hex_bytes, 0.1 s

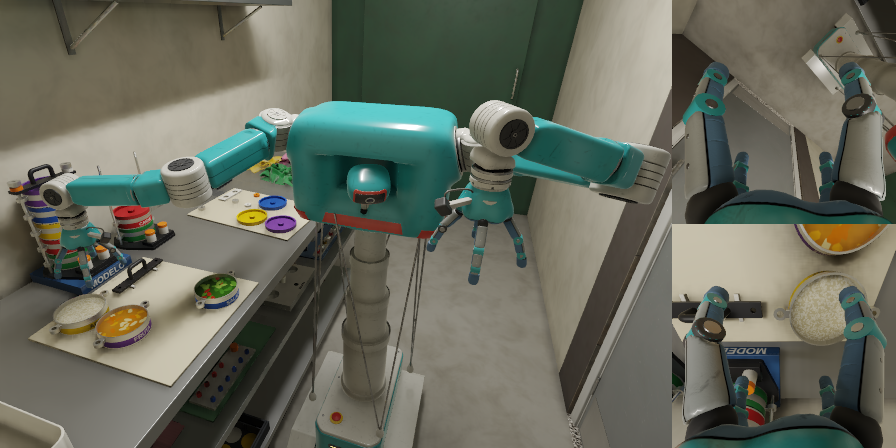R -628 572 823, -1 100 0, -90 0 -44, 126, tips 0 -73 123, 73 0 123, 0 72 123, -73 0 123. L 237 356 556, 0 100 0, -94 0 33, 126, tips 0 73 123, 73 0 123, 0 -73 123, -73 0 123. Base. Camera 696, 0 47 88, 100 0 0

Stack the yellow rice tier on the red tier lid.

84883185A800800800000800800800800800800800800800800800800800800800800800800000800800800800800800800800800800800800800800800
